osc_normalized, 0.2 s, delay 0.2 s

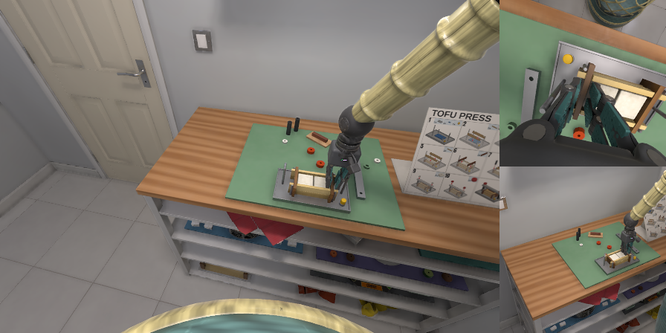R 651 -251 82, 0 0 -100, 18 98 0, 19. Base. Camera 132 3 641, 71 3 -70, 5 -100 0

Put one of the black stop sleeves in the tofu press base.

[0.158, 0.054, 0.077, 0.000, 0.000, 0.144, 0.67, 0.000, 0.000, 0.000]
